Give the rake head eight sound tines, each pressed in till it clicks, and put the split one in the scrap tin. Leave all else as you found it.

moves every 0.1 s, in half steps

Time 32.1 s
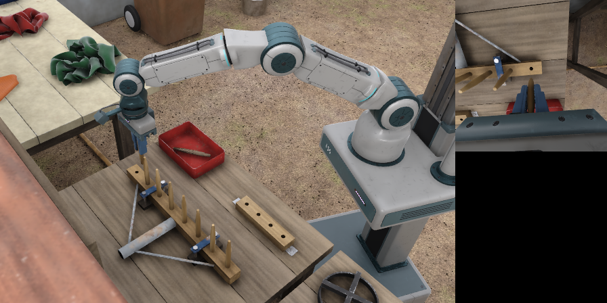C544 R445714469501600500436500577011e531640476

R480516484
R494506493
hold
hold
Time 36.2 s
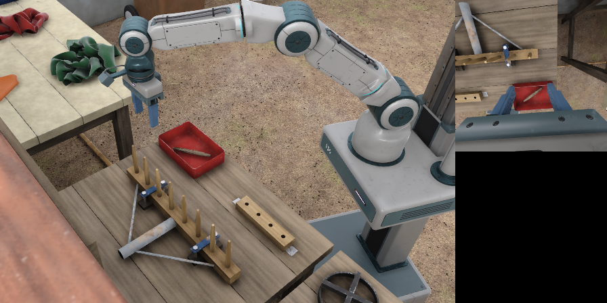C544 R452689475500600500436500577060e540627480

done
